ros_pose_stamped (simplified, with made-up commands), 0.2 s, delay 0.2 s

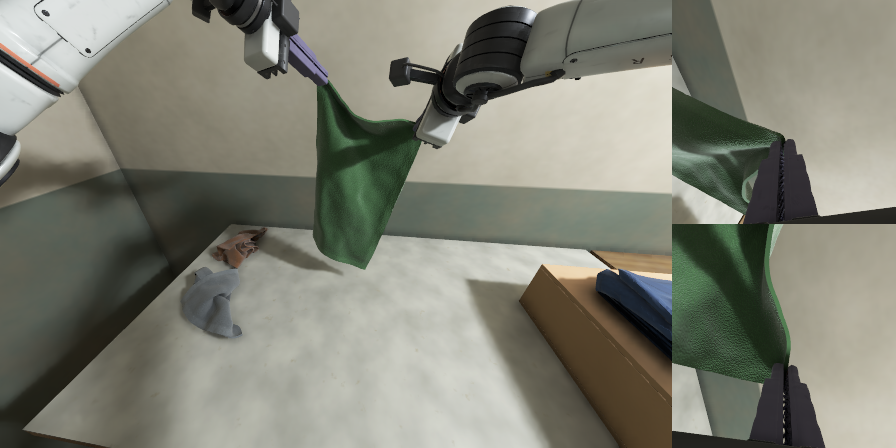R 697 -120 1289, 93 0 -37, 35 -33 88, 3. L 704 97 1378, 80 -41 -44, 48 -2 88, 2. Base. Head 6 31. Camera 159 9 1359, 85 9 -52, 10 -99 0
right_pose: {position: {x: 0.6973, y: -0.1204, z: 1.2886}, orientation: {x: 0.675, y: 0.480, z: 0.458, w: 0.324}}
right_gripper: {position: 0.0028}
left_pose: {position: {x: 0.7037, y: 0.0973, z: 1.3777}, orientation: {x: 0.677, y: 0.512, z: 0.227, w: 0.478}}
left_gripper: {position: 0.0024}
base: {forward: 0.0000, left: 0.0000, turn_left: 0.000}
head: {pan: 0.101, tilt: 0.548}

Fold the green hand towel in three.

right_pose: {position: {x: 0.7031, y: -0.1350, z: 1.3252}, orientation: {x: 0.625, y: 0.572, z: 0.412, w: 0.336}}
right_gripper: {position: 0.0033}
left_pose: {position: {x: 0.7111, y: 0.1043, z: 1.3565}, orientation: {x: 0.682, y: 0.494, z: 0.209, w: 0.497}}
left_gripper: {position: 0.0016}
base: {forward: 0.0001, left: 0.0000, turn_left: 0.000}
head: {pan: 0.103, tilt: 0.549}
